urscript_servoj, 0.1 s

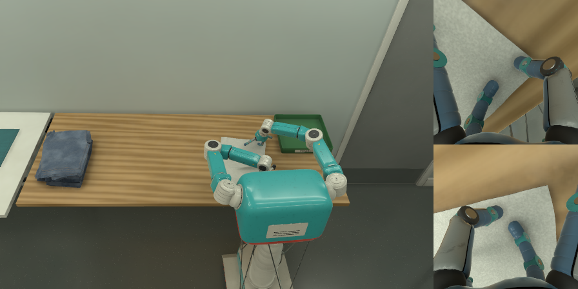R joints 96 21 -90 59 -94 62 45, 624 -21 24, 34 9 -93, -90 -25 -36, 14, tips 0 -13 123, 94 0 110, 0 13 123, -95 0 110. L joints 84 27 -75 130 -101 84 25, 250 12 23, -1 -14 -99, -7 -99 14, 30, tips 0 22 123, 93 0 111, 0 -22 123, -96 0 108. Torso joints 356. Base. Camera -970 489 1643, 70 -11 -71, -11 -99 4
servoj([1.6738, 0.3617, -1.5637, 1.0319, -1.6428, 1.0901, 0.7941]) # right
rq_move(228) # right
set_thumb([0.000, -0.013, 0.123]) # right
set_index([0.094, 0.000, 0.110]) # right
set_middle([0.000, 0.013, 0.123]) # right
set_ring([-0.095, 0.000, 0.110]) # right
servoj([1.4678, 0.4656, -1.3077, 2.2617, -1.7550, 1.4718, 0.4363]) # left
rq_move(194) # left
set_thumb([0.000, 0.022, 0.123]) # left
set_index([0.093, 0.000, 0.111]) # left
set_middle([0.000, -0.022, 0.123]) # left
set_ring([-0.096, 0.000, 0.108]) # left
set_torso([0.356])
set_base([0.000, 0.000, 0.0000])

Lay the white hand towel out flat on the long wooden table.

servoj([1.6725, 0.3609, -1.5640, 1.0303, -1.6432, 1.0889, 0.7880]) # right
rq_move(227) # right
set_index([0.097, 0.000, 0.108]) # right
set_middle([0.000, 0.014, 0.124]) # right
set_ring([-0.097, 0.000, 0.108]) # right
set_index([0.096, 0.000, 0.109]) # left
